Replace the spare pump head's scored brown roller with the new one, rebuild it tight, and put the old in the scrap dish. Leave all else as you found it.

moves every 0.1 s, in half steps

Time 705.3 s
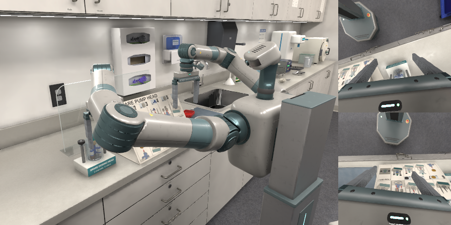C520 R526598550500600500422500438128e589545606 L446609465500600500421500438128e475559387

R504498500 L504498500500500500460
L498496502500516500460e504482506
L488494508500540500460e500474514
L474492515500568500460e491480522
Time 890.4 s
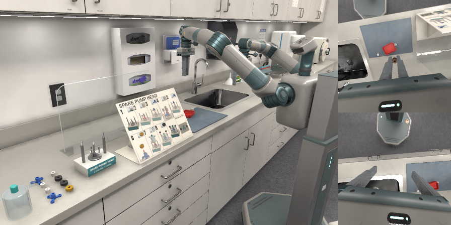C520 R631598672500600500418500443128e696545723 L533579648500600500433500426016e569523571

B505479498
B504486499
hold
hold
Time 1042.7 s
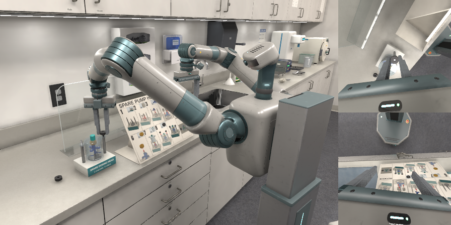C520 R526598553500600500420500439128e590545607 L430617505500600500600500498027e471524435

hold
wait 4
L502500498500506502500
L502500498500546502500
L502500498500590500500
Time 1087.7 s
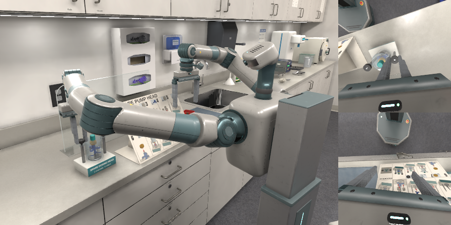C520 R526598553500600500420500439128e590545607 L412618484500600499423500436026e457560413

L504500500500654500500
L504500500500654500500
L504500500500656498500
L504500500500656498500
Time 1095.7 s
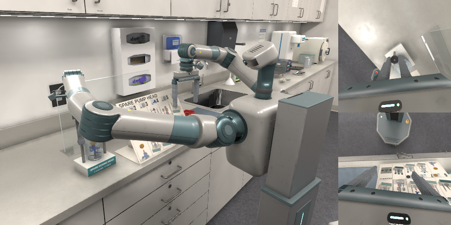C520 R526598553500600500420500439128e590545607 L412618484500600500472500596026e456565412

L502498500500654500500
L502498500500646500500
L504498500500608500500
hold
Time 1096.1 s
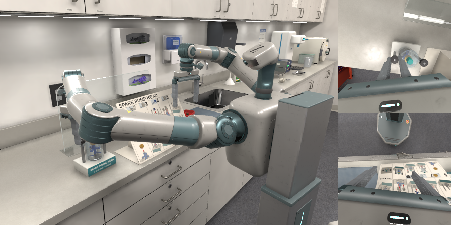C520 R526598553500600500420500439128e590545607 L412618484500600500548500588026e455566412

L504498500500526500500
hold
hold
hold
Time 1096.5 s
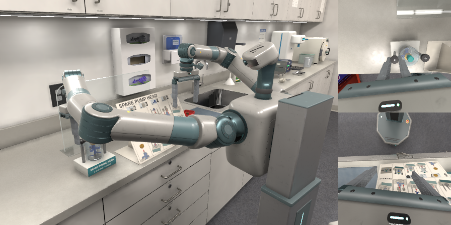C520 R526598553500600500420500439128e590545607 L412618484500600500557500582026e455566412

L504498500500500500511
hold
hold
hold
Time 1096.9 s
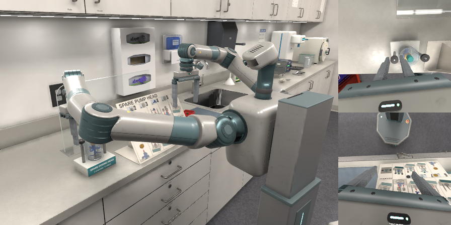C520 R526598553500600500420500439128e590545607 L413618484500600500557500582037e455566412

L502498498500492500500
L502498498500454500500
L502498500500408500500e498500504
L504496500500372500500
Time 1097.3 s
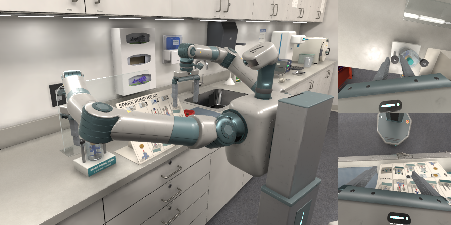C520 R526598553500600500420500439128e590545607 L412618484500600500533500594037e455566412

L504496500500356502500
L504498500500350502500
L504496500500348502500
L504496500500346500500
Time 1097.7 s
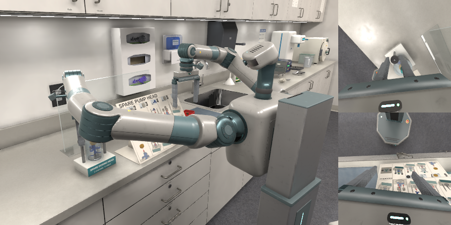C520 R526598553500600500420500439128e590545607 L413618484499600500455500589037e456565412

L502498500500346500500e500490506
L502498498500346500500
L502498498500346500500
L504496498500346500500
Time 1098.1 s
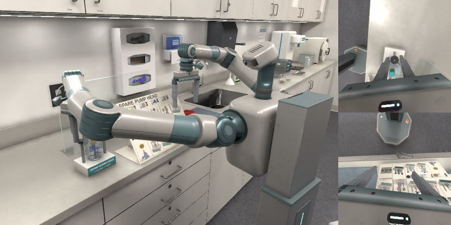C520 R526598553500600500420500439128e590545607 L412618484500600500404500526037e456564412

L504496500500346500500
L504496500500346500500e500488508
L504496500500346500500
L504498500500346500500
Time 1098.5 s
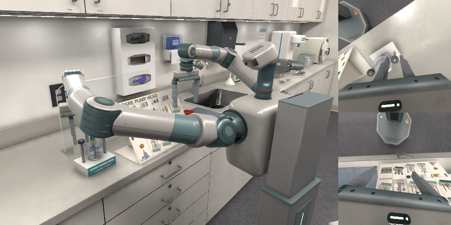C520 R526598553500600500420500439128e590545607 L413618484500600500411500455037e457562412

L504498500500346500500
L504498500500346500500e502486506
L502496500500346500500
L502496500500346500500
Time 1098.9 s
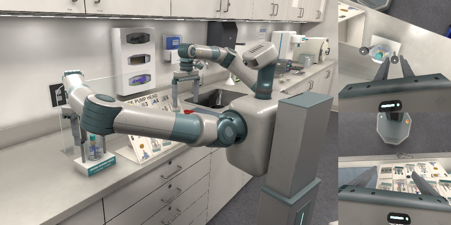C520 R526598553500600500420500439128e590545607 L413618484500600500473500404037e458560412

L502496498500346500500
L504496498500346500500e504482506
L504498498500348500500
L504496500500348500500
